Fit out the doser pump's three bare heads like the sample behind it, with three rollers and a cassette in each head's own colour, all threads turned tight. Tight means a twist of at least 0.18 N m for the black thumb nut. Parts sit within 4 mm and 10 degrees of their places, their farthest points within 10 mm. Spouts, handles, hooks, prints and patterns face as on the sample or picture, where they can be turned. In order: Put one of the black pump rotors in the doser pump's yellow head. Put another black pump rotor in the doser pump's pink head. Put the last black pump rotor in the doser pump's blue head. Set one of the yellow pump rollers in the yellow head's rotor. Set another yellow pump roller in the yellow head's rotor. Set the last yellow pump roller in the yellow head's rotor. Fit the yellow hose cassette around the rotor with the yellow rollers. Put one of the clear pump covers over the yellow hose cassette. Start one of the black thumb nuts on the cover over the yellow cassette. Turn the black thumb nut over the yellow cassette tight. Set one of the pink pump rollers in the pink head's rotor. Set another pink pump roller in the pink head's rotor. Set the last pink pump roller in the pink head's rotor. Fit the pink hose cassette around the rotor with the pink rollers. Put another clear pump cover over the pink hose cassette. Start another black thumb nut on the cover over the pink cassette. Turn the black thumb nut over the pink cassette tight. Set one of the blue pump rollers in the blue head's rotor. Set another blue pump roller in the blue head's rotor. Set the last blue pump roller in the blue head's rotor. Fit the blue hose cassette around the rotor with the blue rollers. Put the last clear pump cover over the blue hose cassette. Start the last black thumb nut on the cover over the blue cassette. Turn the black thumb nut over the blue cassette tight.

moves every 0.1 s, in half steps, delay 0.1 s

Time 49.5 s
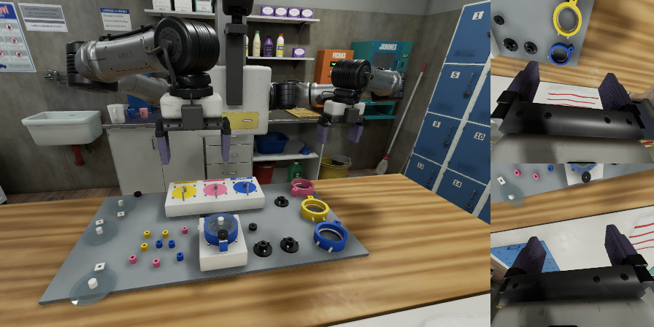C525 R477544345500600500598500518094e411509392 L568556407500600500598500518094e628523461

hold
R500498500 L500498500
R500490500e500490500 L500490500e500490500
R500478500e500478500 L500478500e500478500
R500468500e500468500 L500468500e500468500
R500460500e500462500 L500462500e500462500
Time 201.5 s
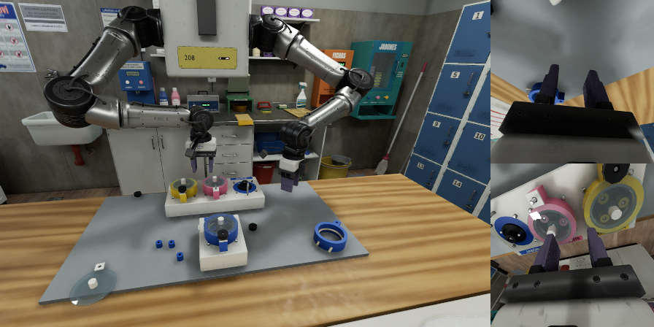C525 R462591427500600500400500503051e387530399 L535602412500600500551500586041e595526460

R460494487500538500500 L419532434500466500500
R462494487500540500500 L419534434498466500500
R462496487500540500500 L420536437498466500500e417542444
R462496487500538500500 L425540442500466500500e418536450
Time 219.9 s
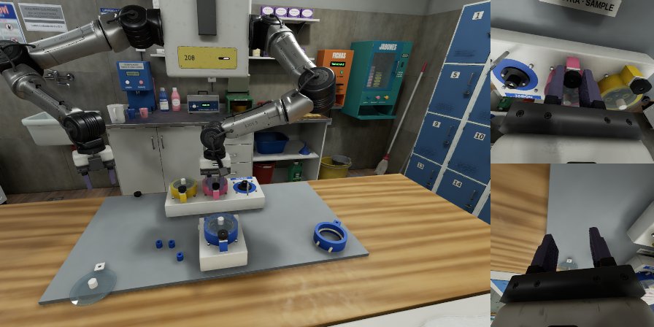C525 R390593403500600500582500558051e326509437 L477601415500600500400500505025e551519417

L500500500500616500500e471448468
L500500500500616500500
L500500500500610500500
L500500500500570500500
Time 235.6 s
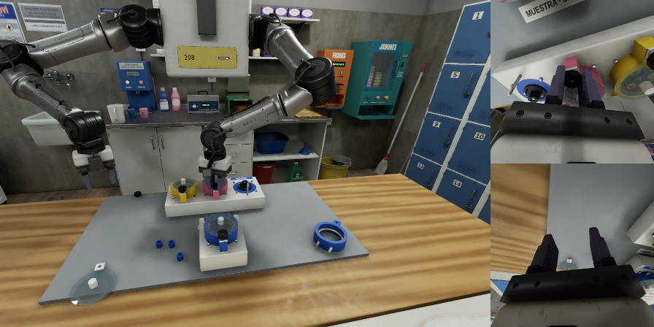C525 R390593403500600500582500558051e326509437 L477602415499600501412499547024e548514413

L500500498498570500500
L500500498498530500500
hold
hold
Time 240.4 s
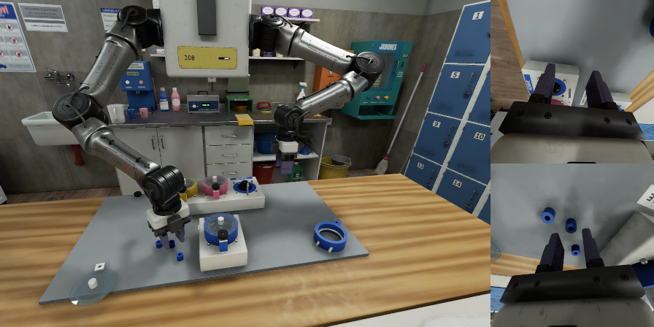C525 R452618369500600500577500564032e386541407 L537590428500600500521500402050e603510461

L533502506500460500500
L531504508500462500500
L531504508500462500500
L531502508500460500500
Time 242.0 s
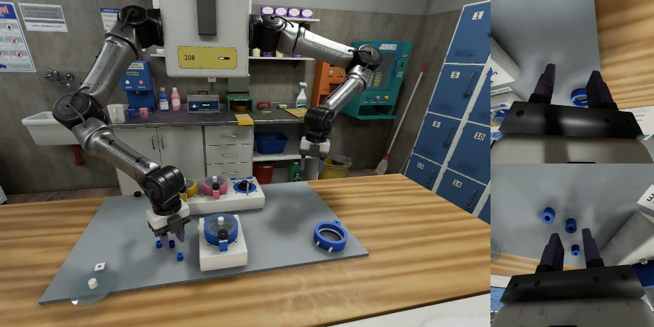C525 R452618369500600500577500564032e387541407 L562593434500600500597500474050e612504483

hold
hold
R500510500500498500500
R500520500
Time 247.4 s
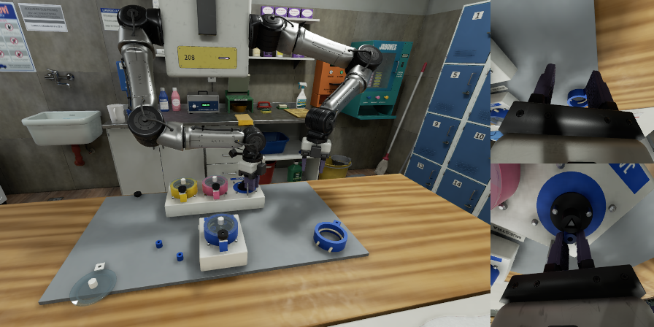C525 R508609428500600500557500582016e427551418 L562593434500600500597500475050e612504483

hold
hold
R500502500500500500510
R500502500500500500508
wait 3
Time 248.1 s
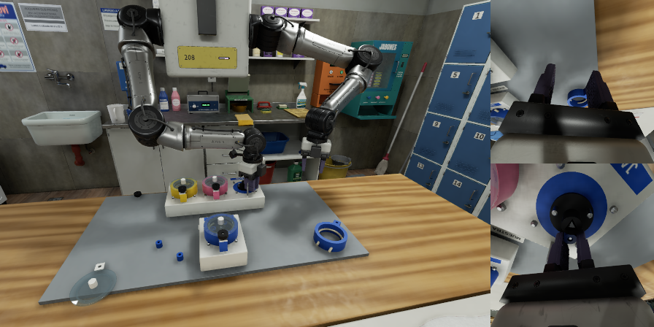C525 R508610427500600500557500582024e427551418 L562593434500600500597500474050e612504483

hold
R500486500
R500466500
R499446496500502500500
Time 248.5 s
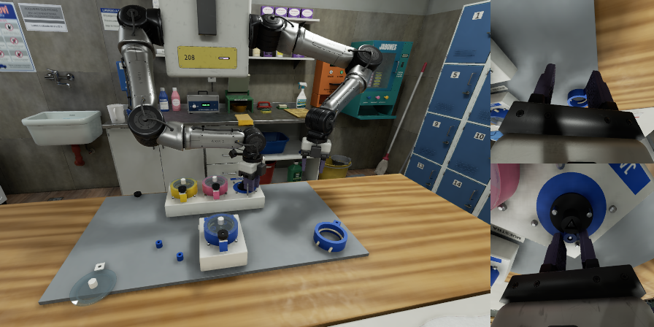C525 R508607428500600500557500582024e427550417 L562593434500600500597500474050e612504483

R496434491
R482436476500510500507
R464448451500520500500
R448464427500528502500
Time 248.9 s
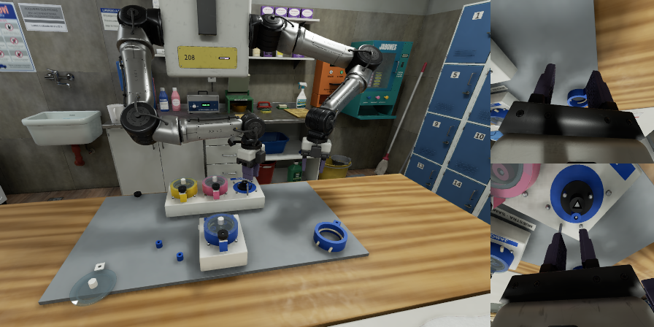C525 R503593420500600500565500576031e423547412 L562593434500600500597500475050e612504483

R439476412500534502500
R436486407500536500500e434482474
R432492404500538500500
R432498404500538500500
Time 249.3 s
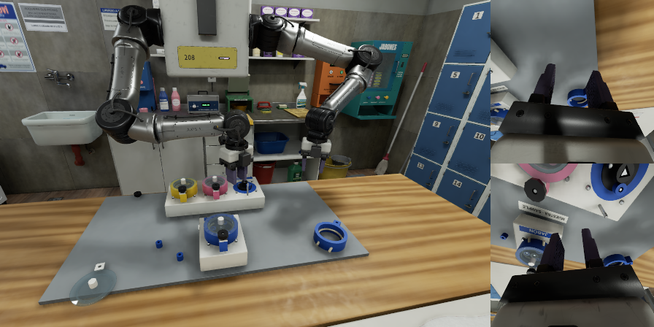C525 R491590404500600500580500560031e409544407 L562593434500600500597500475050e612504483

R434504405500536500500
R434510405500536500500
R434514405500536500500
R434520407500538500500
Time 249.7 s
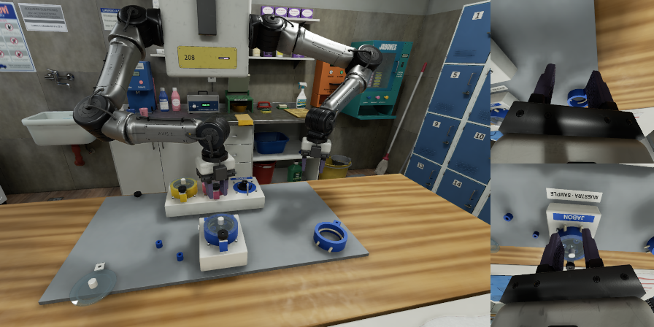C525 R477592384500600501593500537031e398541406 L562593434500600500597500475050e612504483

R435528409498536502500
R439538414498534502500
R442550416500532500500
R450566428500528500500e504502501
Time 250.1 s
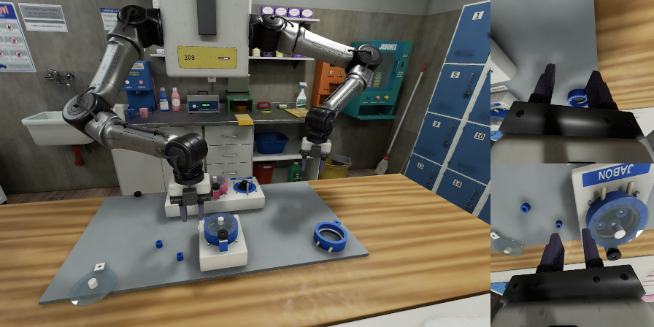C525 R464599365500600501599500512031e394541406 L562593434500600500597500475050e612504483

R461584444498522500500e520508504
R477584467498514500500
R490570486
R498546498
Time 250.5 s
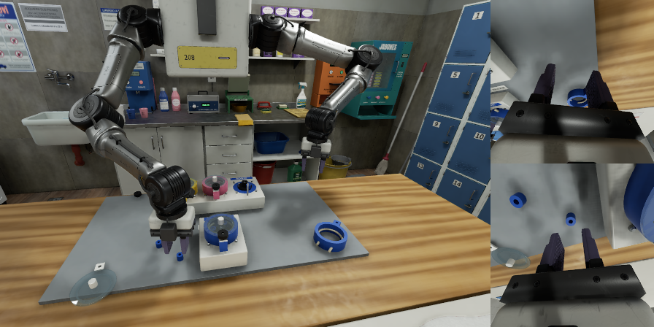C525 R458615357500600500600500501031e399543407 L562593434500600500597500475050e612504483

R500520500
hold
hold
hold
hold
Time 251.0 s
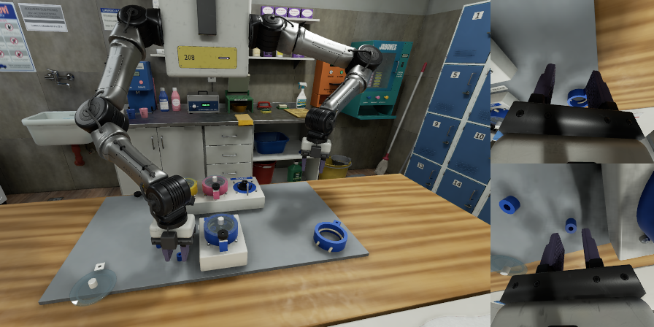C525 R458618357500600500600500501031e400544408 L562593434500600500597500474050e612504483

R500510500
R500518500
R500526502
R500526502
R500520500
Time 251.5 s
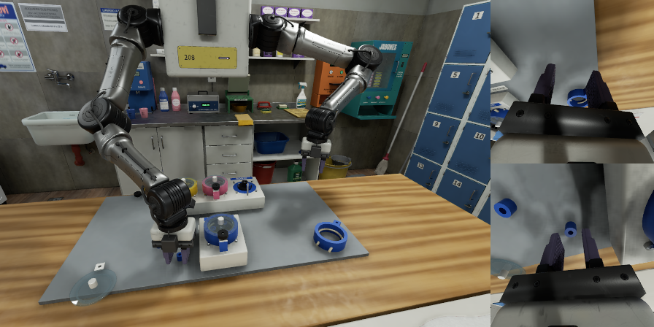C525 R458622357500600500600500501031e403545408 L562593434500600500597500475050e612504483

hold
hold
R500498500500502500469
hold
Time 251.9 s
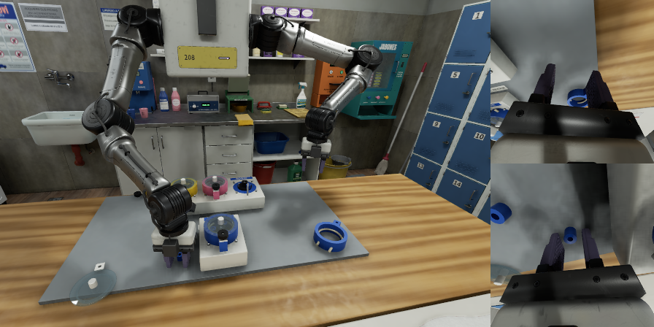C525 R458623357500600500600500501031e404545409 L562593434500600500597500474050e612504483

R500500500500500500500
hold
hold
hold
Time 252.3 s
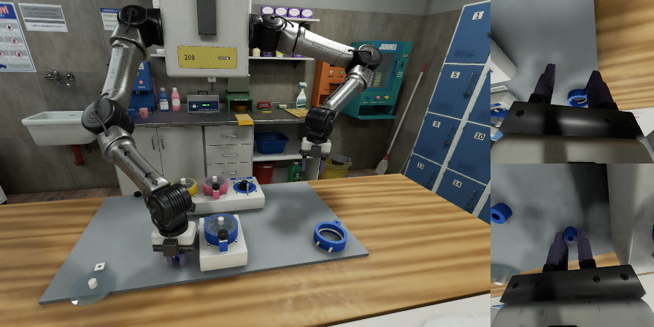C525 R458623357500600500600500501016e404545409 L562593434500600500597500474050e612504483

hold
hold
R500478502
R501454504500502500500
R506428513500506500500
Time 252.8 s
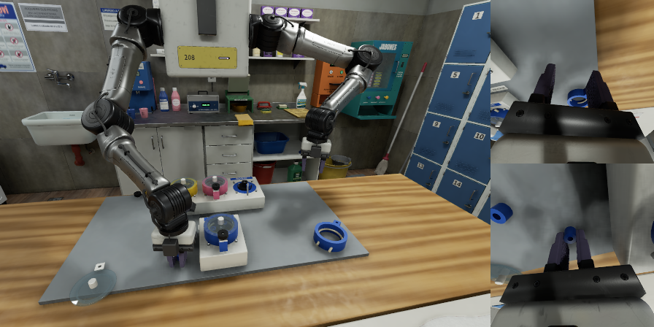C525 R458621357500600500600500501015e401544408 L562593434500600500597500475050e612504483

R513416529500512500500
R525418551502522500500e464494497
R536430572502532500500
R541446585502538500500
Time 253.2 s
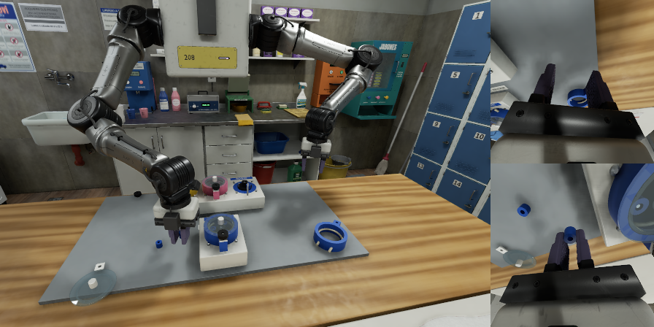C525 R463603367500600500599500486015e393544408 L562593434500600500597500474050e612504484

R543460589500540500500
R543472589500538500500
R543480589502538500500
R543486589502538500500
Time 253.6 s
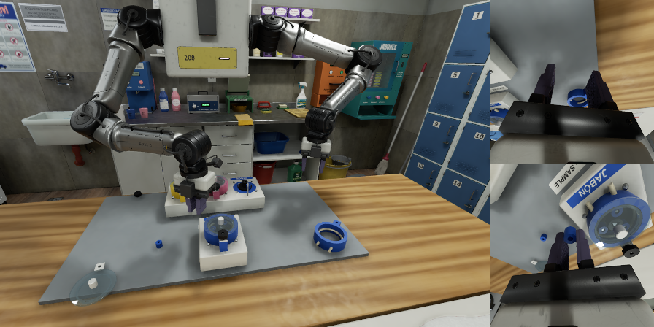C525 R470596383500600500593500462015e395550414 L562593434500600500597500475050e612504483

R543490587500540500500e526532535
R543492587500538500500
R541496587500538500500 L500500500
R541500589502538500500
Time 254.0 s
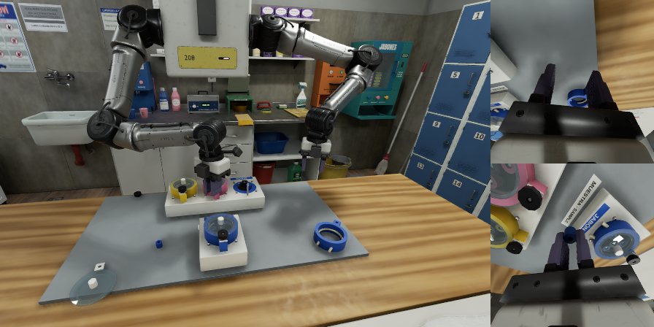C525 R479594401500600500579500438015e401557422 L562593434500600500597500474050e612504483

R541504589500540500500
R541508587500538500500
R541514587500538500500e540530558
R539522578500534500500
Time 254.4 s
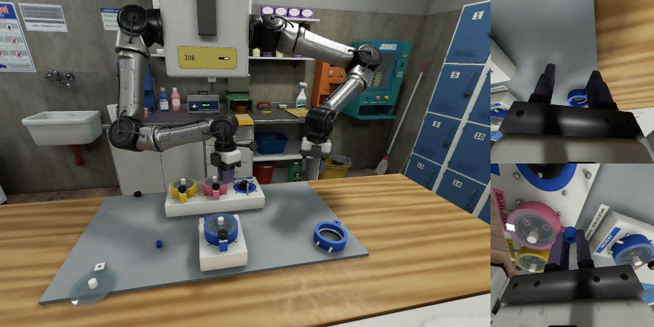C525 R489596422500600500555500417015e409564435 L562593434500600500597500474050e612504483

R531526565500528500500
R519530540500518500500
R509530518500508500500
R502520502
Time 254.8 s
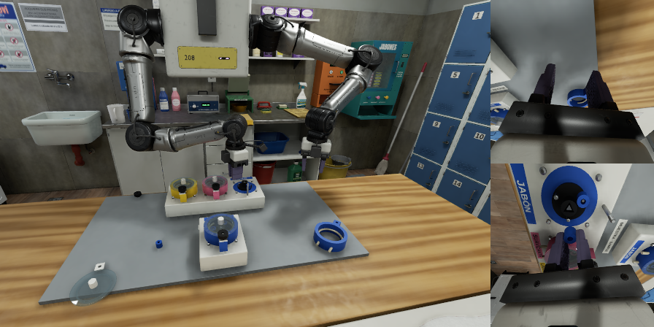C525 R493601431500600500543500410015e414567443 L562593434500600500597500475050e612504483

hold
hold
R498504500
R496508499
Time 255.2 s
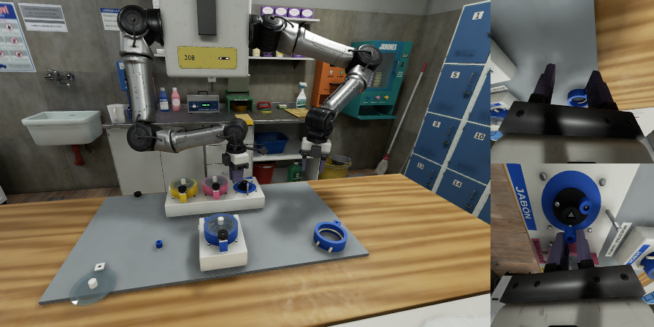C525 R493603431500600500543500410015e413568443 L562593434500600500597500474050e612504483

R498512502
R500514500
R500518500
R498518500
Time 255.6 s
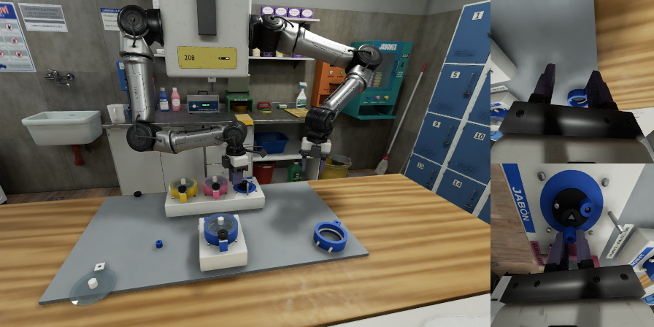C525 R493606431500600500543500410015e413568444 L562593434500600500597500475050e612504484

R498520500
R500520500e496498497
R500514500
hold
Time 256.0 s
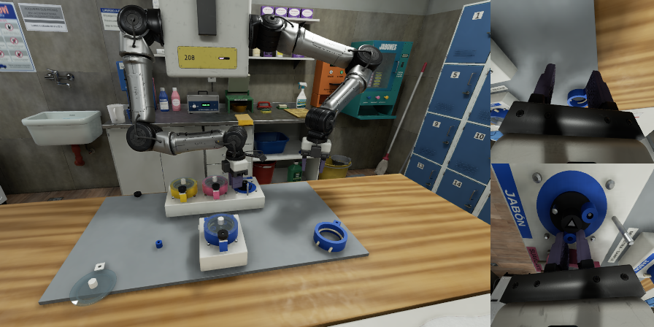C525 R493609431500600500543500410015e412568444 L562593434500600500597500475050e612504483

hold
R500502500500500500510
R500502500500500500509
hold
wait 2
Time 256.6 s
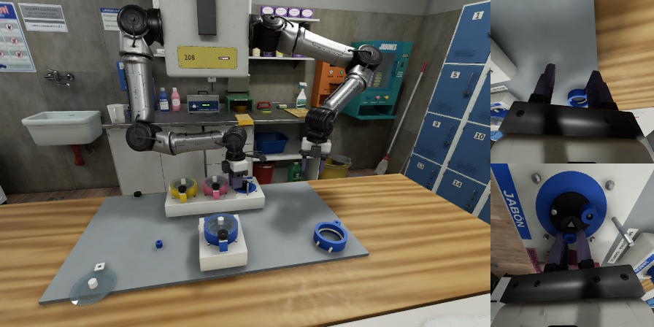C525 R493609431500600500543500410024e412568444 L562593434500600500597500475050e612504483

hold
R500496500
R500480500
R498460498
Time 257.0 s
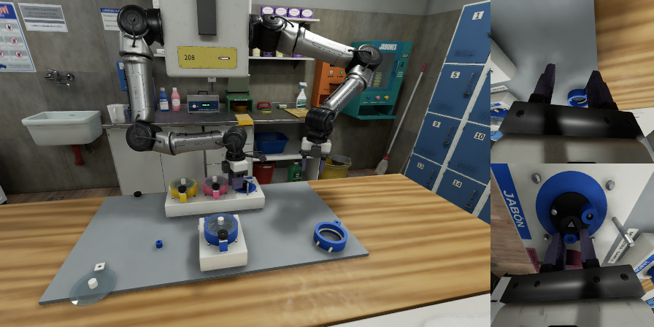C525 R493608431500600500543500410024e412568444 L562593434500600500597500474050e612504483

R492442490500498500500
R482438478500496500507
R462446454500490500500e471486460
R445462435500486500500e452480451
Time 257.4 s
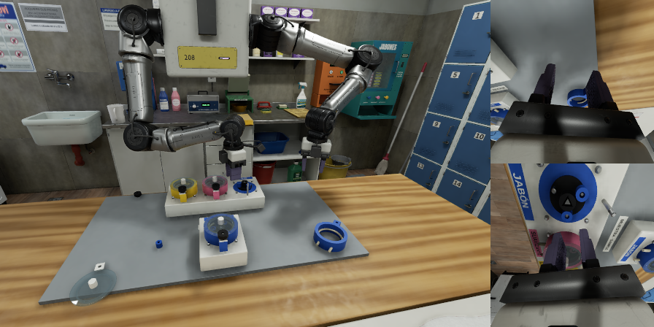C525 R487595425500600500548500412026e410566439 L562593434500600500597500475050e612504483

R433480423500484500500e440476450
R431494422500484500500
R429506420500482500500
R430512418500482500500
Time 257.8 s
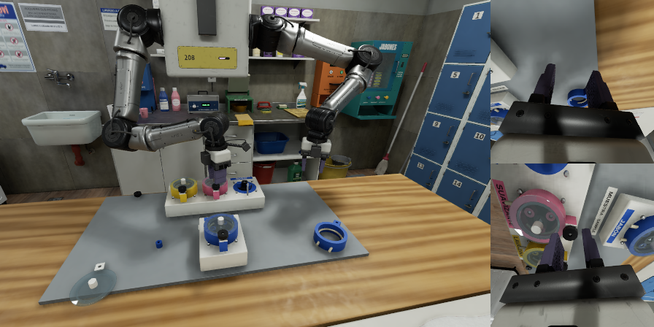C525 R475594410500600500557500418031e396561430 L562593434500600500597500474050e612504484

R429518420500482500500
R429522420500484500500
R431530422500484502500e448470474
R433534423500484502500e454470475
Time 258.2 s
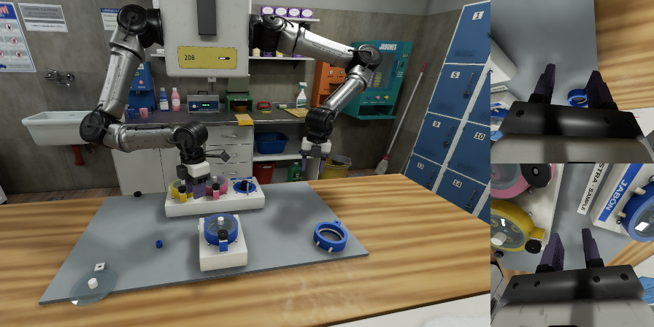C525 R460599394500600500566500425031e385555425 L562593434500600500597500474050e612504484

R434540425500484500500e461474481
R436546427500484500500
R441556434500486500500
R451560444500488500500
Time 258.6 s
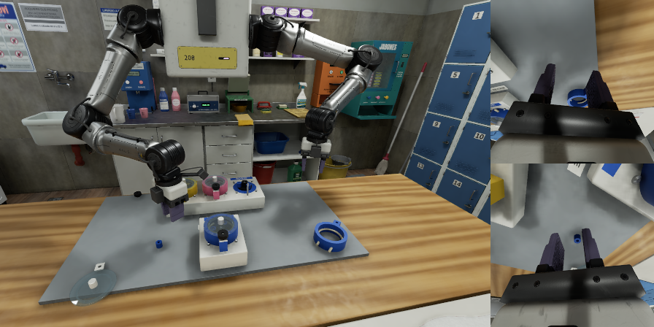C525 R447608379500600501574501433031e379551421 L562593434500600500597500474050e612504484

R470556466498492500500
R487546483498496500500
R496528497
hold
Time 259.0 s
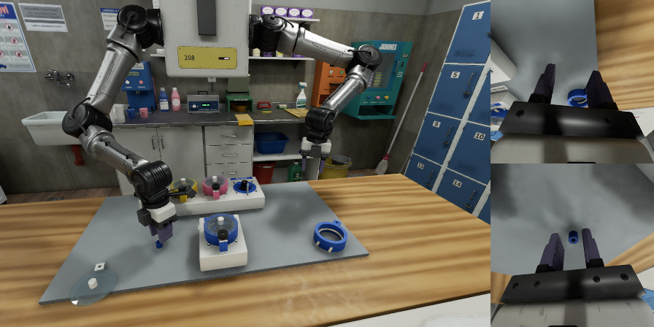C525 R443618374500600500577500436031e380551422 L562593434500600500597500475050e612504484

hold
hold
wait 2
R500508500
R500518500
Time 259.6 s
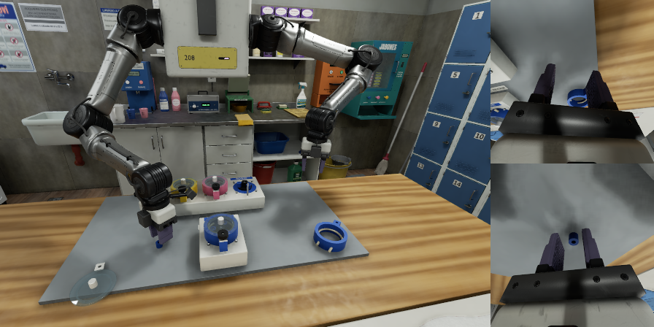C525 R443618374500600500577500436031e380552422 L562593434500600500597500475050e612504484

R500526500
R500528500
R498518500
hold
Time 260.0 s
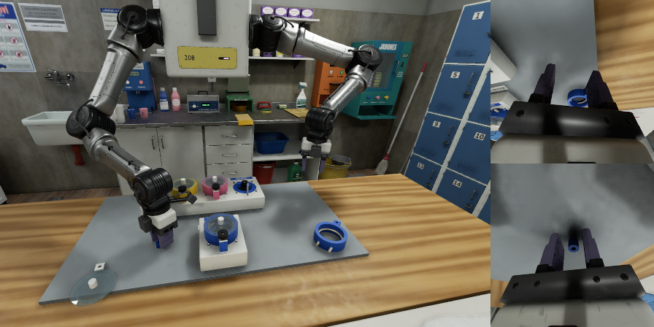C525 R443623374500600500577500436031e382553423 L562593434500600500597500474050e612504483

hold
R500500500500500500469
hold
hold
hold
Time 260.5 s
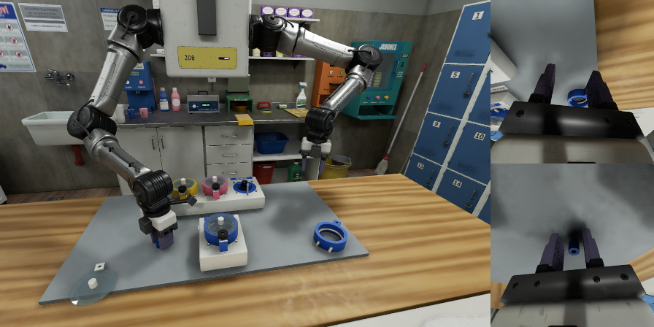C525 R443623374500600500577500436029e382553423 L562593434500600500597500474050e612504484

hold
hold
hold
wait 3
R502480502
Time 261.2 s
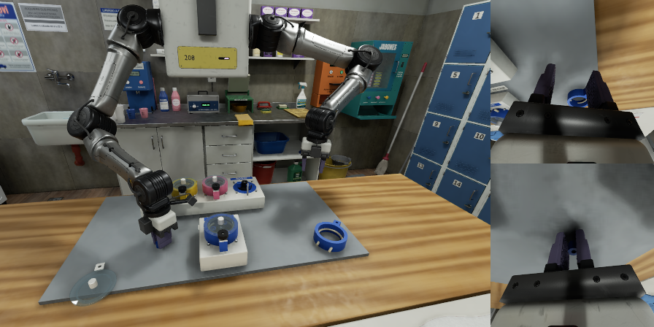C525 R443623374500600500577500436015e382553423 L562593434500600500597500475050e612504484

R505456505
R515430517500498500500e479484490
R529418532
R548422549
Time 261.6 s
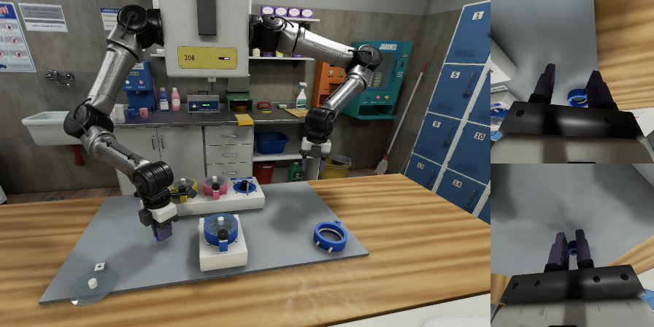C525 R446611377500600500577500437015e378551421 L562593434500600500597500475050e612504483

R560436562502498500500
R568448573
R570458576500496500500
R573468578e544518506
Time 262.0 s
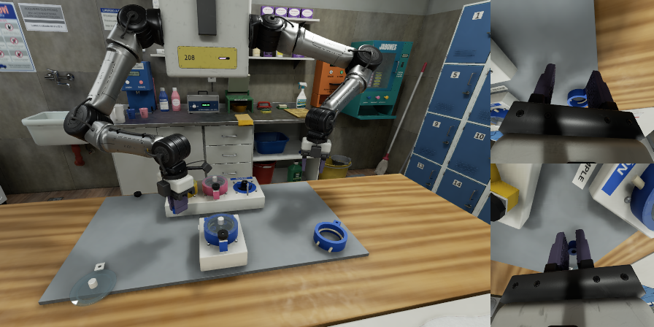C525 R457600389500600500578500437015e383553422 L562593434500600500597500475050e612504483

R575474581500496500500
R575478581
R575484581502498500500
R575488581502498500500
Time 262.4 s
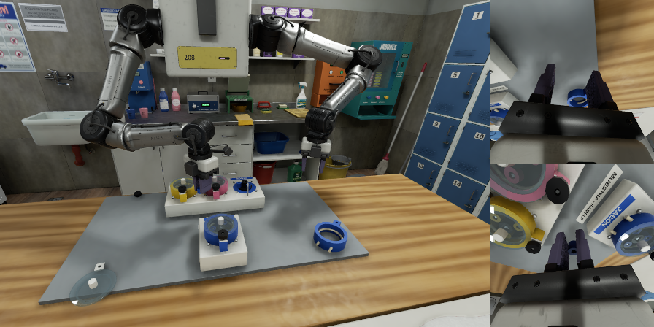C525 R472595406500600500579500439015e395558425 L562593434500600500597500474050e612504483

R577490581500496498500e569520521
R576496583500496498500e569518523
R574502583500496500500e572516527
R575508581e573514534
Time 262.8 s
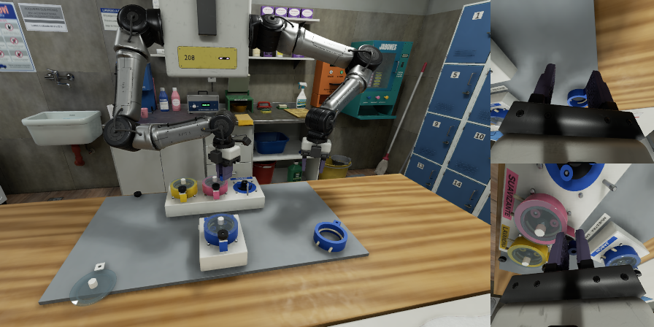C525 R488593423500600500581500441015e409562430 L562593434500600500597500474050e612504483

R575514579500498500500e572512538
R564524571500498500500e560510537
R551532556500498500500e547508533
R529534532
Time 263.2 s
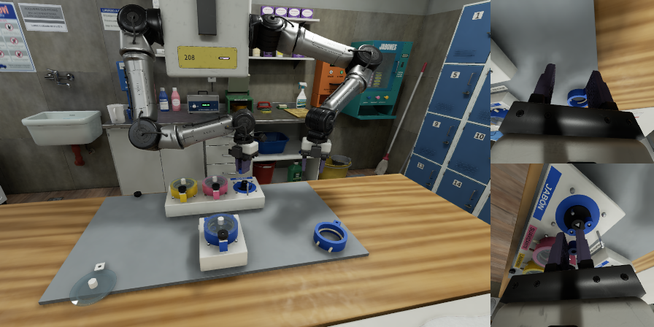C525 R503598440499600500582500443015e423564438 L562593434500600500597500475050e612504483

R512532514
R502520502
hold
hold
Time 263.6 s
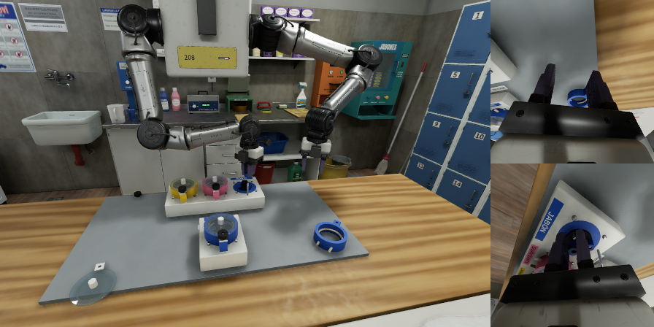C525 R505602441500600500582500443015e424564440 L562593434500600500597500474050e612504483

hold
R500504498
R500508498
R500512498
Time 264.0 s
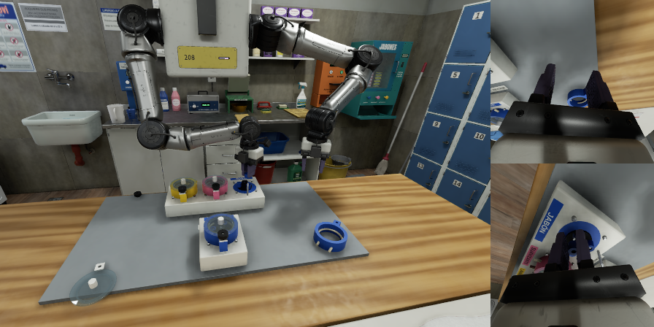C525 R505603441500600500582500443015e424565440 L562593434500600500597500474050e612504483

R500514500
R498518500
R500518500
R500520500
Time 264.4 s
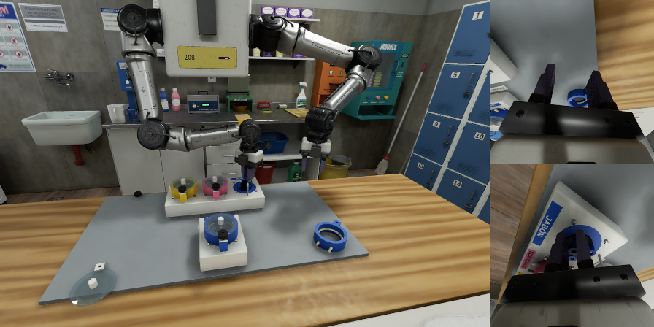C525 R505607441500600500582500443015e423565440 L562593434500600500597500475050e612504483

R500520500
R500514500
hold
hold
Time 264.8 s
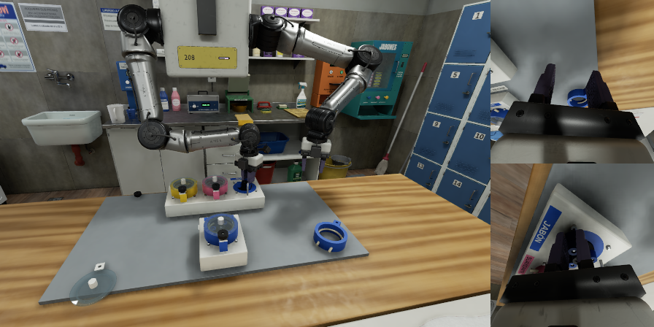C525 R505609441500600500582500443015e423565441 L562593434500600500597500475050e612504483

R500502498500498500510
hold
hold
hold
R500500500
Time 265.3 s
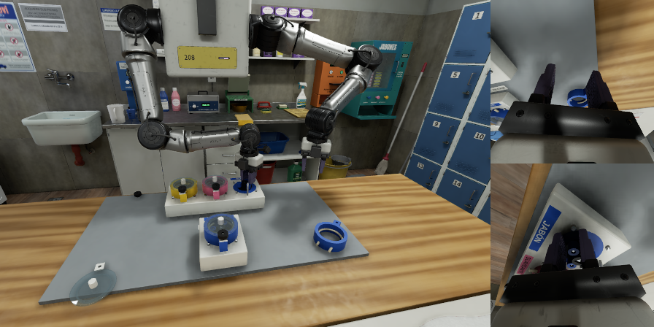C525 R505609441500600500583500443025e423565441 L562593434500600500597500474050e612504483

hold
R500496500 L500500498
R498478498 L497504483500498500500
R493460493e493496484 L495508462500498500479
R476450473e479492472 L492514433500496500500
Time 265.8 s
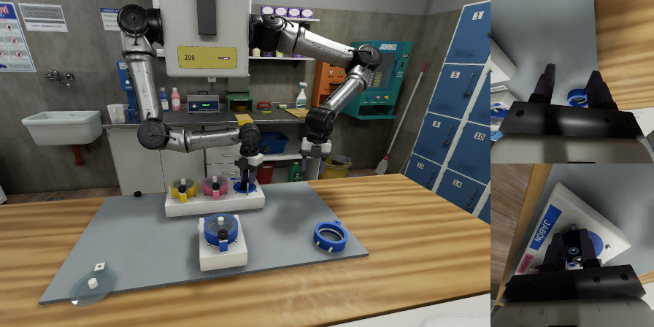C525 R505607441500600500583500444025e423565440 L562594432500600500597500475050e611505481

R458450452500500500505e462490465 L489518415500494500500
R441460432e446488460 L485522404500494500500
R431474420e435486458 L485526402498494500500
R426484415e428482458 L487528402498494500500
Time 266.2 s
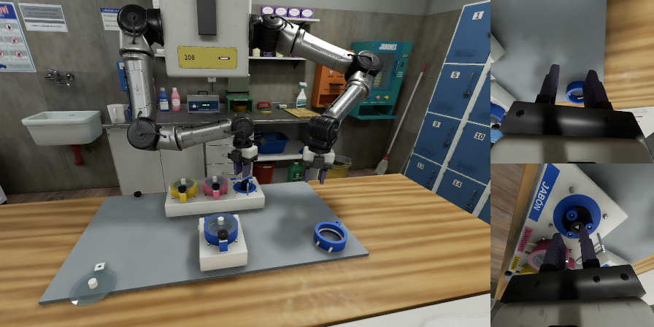C525 R495597430500600500583500444025e413562432 L560598415500600501598500479030e605512467

R424490413e428480462 L487528402500494500500
R424496413e429478467 L487528402500494498500
R424500413e430476469 L489532404498494498500
R424502415500498500500e434472474 L489538415498494500500
